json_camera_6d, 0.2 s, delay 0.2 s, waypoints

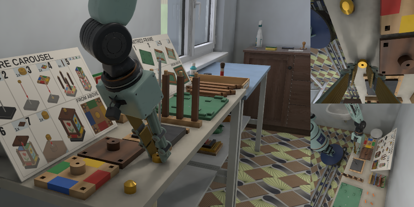R 6 122 862, 31 74 59, -76 -17 62, 31. Camera 384, 0 -96 -27
{"arm": {"position": [0.006, 0.122, 0.862], "rotation": [-0.563, 0.649, -0.512, -0.765, -0.174, 0.621], "gripper": 0.031}}

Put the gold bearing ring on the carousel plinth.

{"arm": {"position": [0.006, 0.103, 0.858], "rotation": [-0.563, 0.648, -0.512, -0.765, -0.174, 0.620], "gripper": 0.020}}
